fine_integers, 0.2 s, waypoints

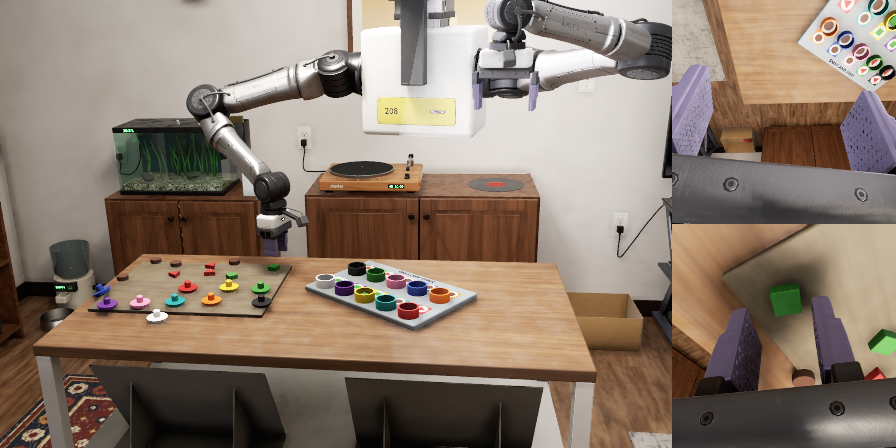R 256 -344 71, 0 0 -100, 100 -8 0, 39. L 448 280 502, 0 0 -100, 0 -100 0, 94. Base. Camera 1875 496 705, -88 -36 -30, -37 93 -3
25559,-34385,7150,-23072,-21307,-19,3883,44824,28030,50229,31414,39,12,9400,0,0,0

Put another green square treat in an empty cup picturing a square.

25569,-34578,6865,-23055,-21331,-23,3883,44824,28030,50230,31413,38,10,9400,-1,-3,0
